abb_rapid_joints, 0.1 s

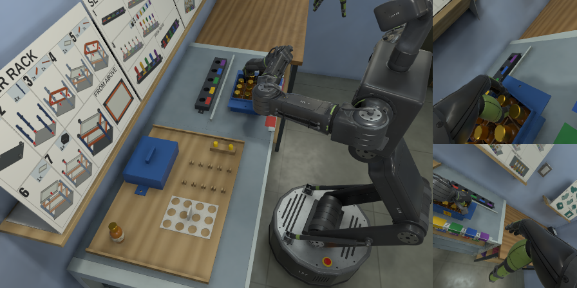R joints 48 100 -1 124 103 -92 34, 313 -373 1167, 0 0 -100, 100 0 0, 96, tips 15 -12 123, 21 106 124, 4 106 125, -13 107 122, -28 104 102. L joints 81 -4 -92 79 36 -77 80, 530 -148 897, 14 -1 -99, -97 17 -14, 15, tips 18 -34 123, 24 -63 126, 6 -65 126, -10 -43 56, -22 -42 51. Torso joints 389. Base. Camera 112 955 1778, 32 -58 -75, -88 -48 0
T_ROB_R: MoveAbsJ [47.6,99.5,-1.4,124.5,103.0,-92.4,33.7], vmax, fine, tool0;
T_ROB_R: g_MoveTo 96.0;
T_ROB_R: Set_thumb [14.9,-12.0,123.1];
T_ROB_R: Set_index [21.1,105.6,124.2];
T_ROB_R: Set_middle [4.0,106.3,125.3];
T_ROB_R: Set_ring [-12.5,106.7,121.6];
T_ROB_R: Set_little [-28.1,104.4,102.2];
T_ROB_L: MoveAbsJ [80.7,-4.1,-92.2,79.3,36.3,-76.9,80.4], vmax, fine, tool0;
T_ROB_L: g_MoveTo 14.7;
T_ROB_L: Set_thumb [17.7,-34.4,123.4];
T_ROB_L: Set_index [23.6,-62.9,125.7];
T_ROB_L: Set_middle [6.0,-65.4,126.1];
T_ROB_L: Set_ring [-10.2,-43.0,56.0];
T_ROB_L: Set_little [-22.4,-41.6,51.0];
Set_torso [389.3];
Set_base [0.0,0.0,0.0];

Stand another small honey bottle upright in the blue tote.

T_ROB_R: MoveAbsJ [47.7,99.5,-1.5,124.4,103.0,-92.4,33.6], vmax, fine, tool0;
T_ROB_L: MoveAbsJ [80.7,-4.3,-92.3,79.0,36.5,-76.9,80.2], vmax, fine, tool0;
T_ROB_L: g_MoveTo 0.2;
T_ROB_L: Set_thumb [18.3,-49.4,117.4];
T_ROB_L: Set_index [23.1,-58.0,124.2];
T_ROB_L: Set_middle [5.9,-56.9,123.0];
T_ROB_L: Set_ring [-10.4,-42.5,56.6];
T_ROB_L: Set_little [-22.1,-41.6,50.9];
Set_base [-0.1,-0.1,0.0];
